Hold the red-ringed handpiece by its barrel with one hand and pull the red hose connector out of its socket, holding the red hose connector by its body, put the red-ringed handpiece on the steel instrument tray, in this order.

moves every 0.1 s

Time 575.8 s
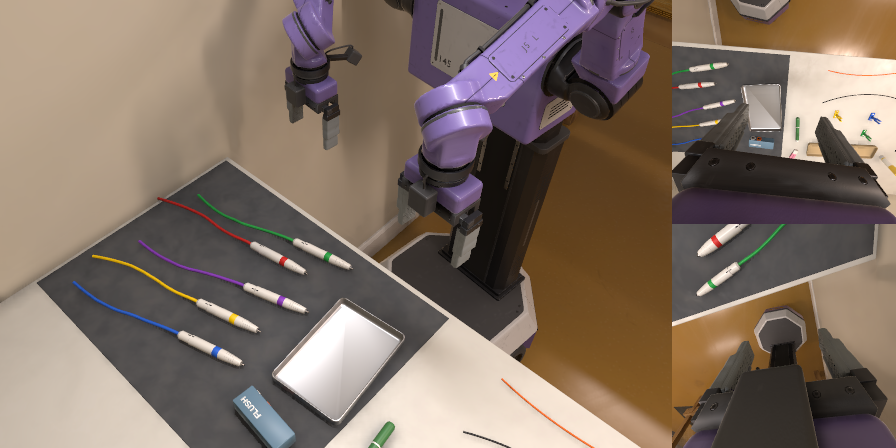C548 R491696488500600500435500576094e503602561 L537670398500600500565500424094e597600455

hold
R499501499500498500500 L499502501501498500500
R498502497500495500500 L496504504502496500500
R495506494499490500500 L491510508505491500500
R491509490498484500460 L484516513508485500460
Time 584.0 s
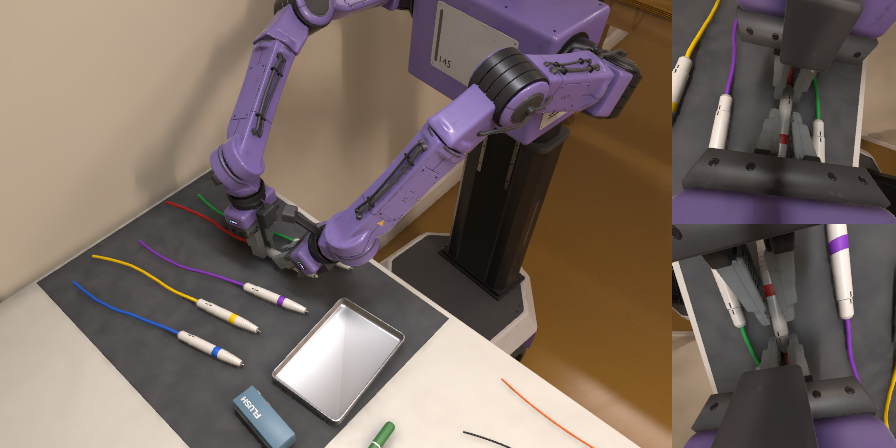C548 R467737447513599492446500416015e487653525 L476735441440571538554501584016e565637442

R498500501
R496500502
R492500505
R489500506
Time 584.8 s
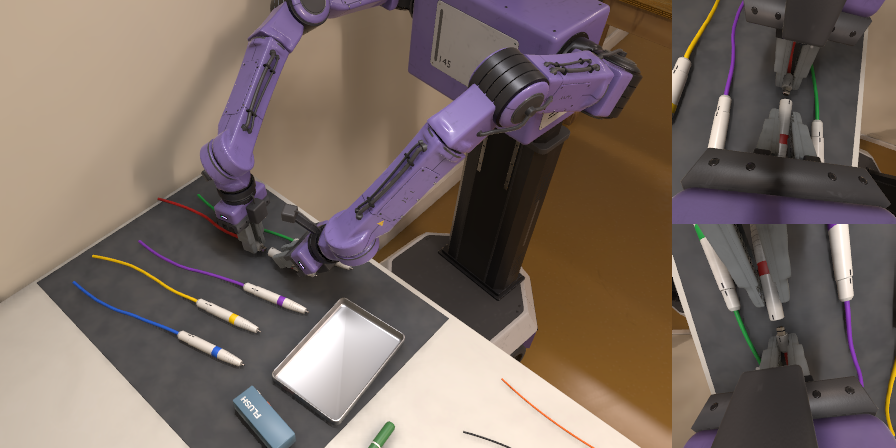C548 R462737450512599492445500416015e485653527 L476734442440571538554500584016e565637442

R496500503
hold
hold
hold
R500502500500500501500 L501496499e499496504
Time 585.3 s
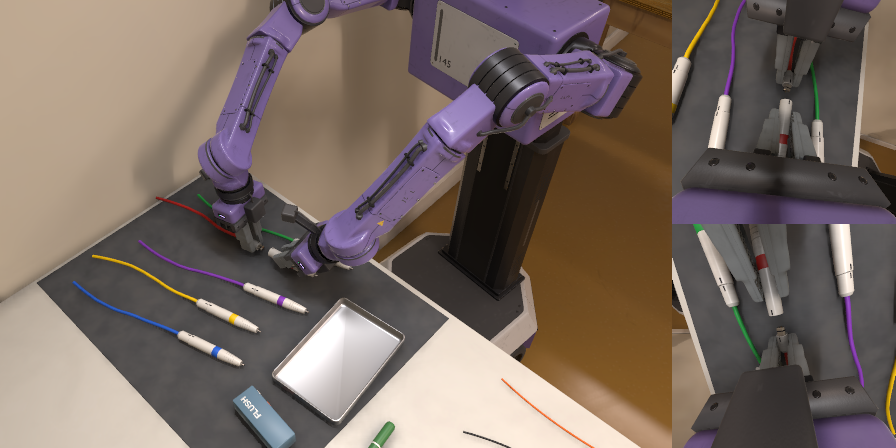C548 R461737451512599492445500416015e485653528 L476734442440571538554500584016e565637442

R500505500 L502492497500499499500
R500506500501500501500 L504486489500496499500
R500504501501500500511 L508484479500493500500
L513484465500489500500
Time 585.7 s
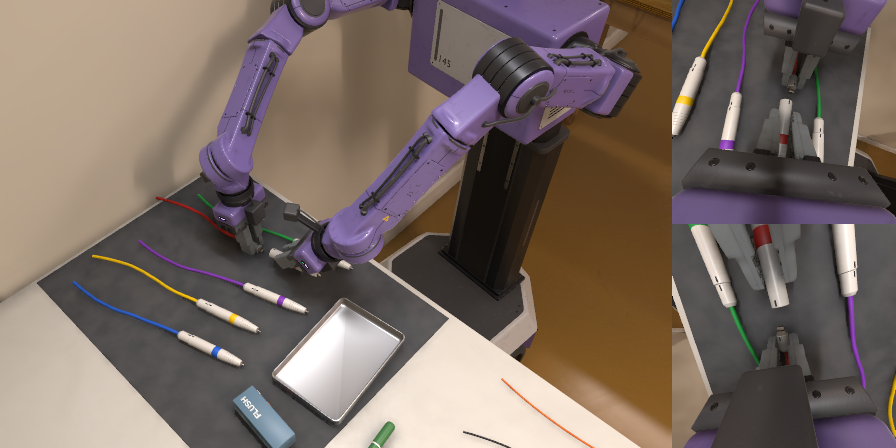C548 R461738451512599493445500416026e485654527 L478730437439571535550500587016e566633443

R501500500500500500500 L517486455500486500500
L520491449500483500500
R500498500 L521496445500482500500
R499494501 L522499443500481500500e517497485
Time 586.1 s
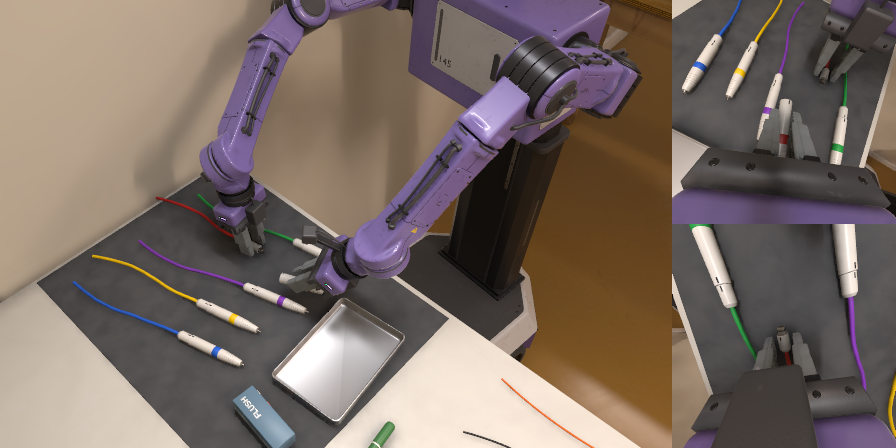C548 R461738451512599493445500416026e485654527 L484727422434571524534500594016e573630437

R498487501 L522500443500481500500e515498487
R497480502 L522500443500481500500
R496473503 L522500445500482500500
R495470504 L520503449500483500500
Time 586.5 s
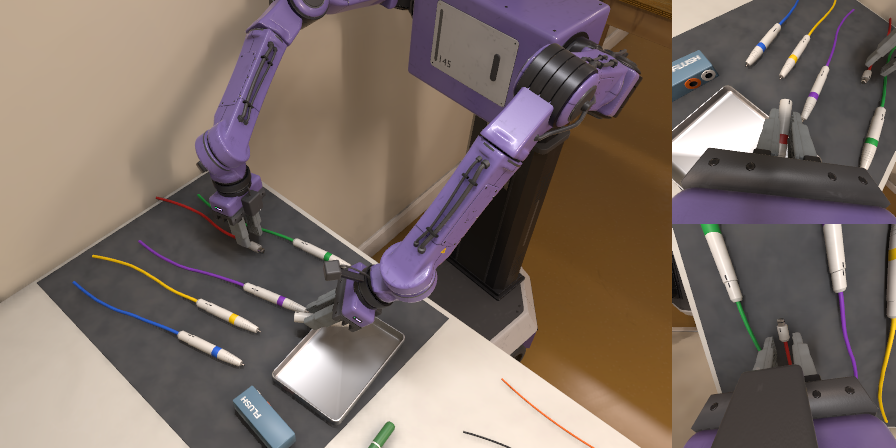C548 R460731452511599493445500416026e485650529 L492727400430571507510500599016e578629433

R494469505 L518507456500485499500
R493469505 L513512468500489499500
R492471505 L508514479499493500500
R494476504 L504515490
